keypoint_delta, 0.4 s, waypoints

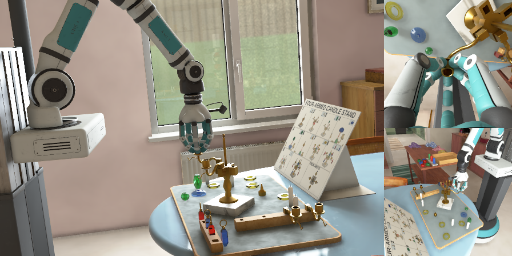R -11 336 1541, 1 100 0, -65 0 -76, 16, tips 0 -17 146, 15 -5 147, 9 12 146, -9 13 146, -16 -5 146. Base. Camera 543, -2 17 99, 100 9 0

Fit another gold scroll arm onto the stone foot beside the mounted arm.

R499508500492499490510499512t500509495i486505492m493491494r507488492l513503493 B500500500
